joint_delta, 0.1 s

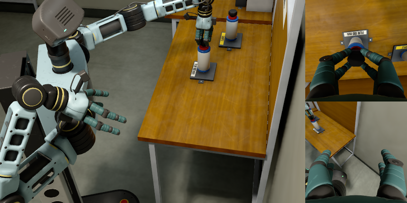R joints 99 136 -10 137 -28 91 -79, 182 -283 447, 77 15 -62, 27 -96 11, 112, tips 19 -66 131, 19 66 131, -19 66 131, -19 -66 131. L joints 89 31 -70 38 -106 101 65, 619 350 174, 0 0 -100, 51 86 0, 17, tips 19 17 130, 19 -17 130, -19 -17 130, -19 17 130. Torso joints 700. Base. Camera 220 -1033 1156, 8 73 -68, 98 -17 -7

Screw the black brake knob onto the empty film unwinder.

R499500500500499499500500 L505499482498514493112485t499491497i501516494m501516494r501483493 B500500500
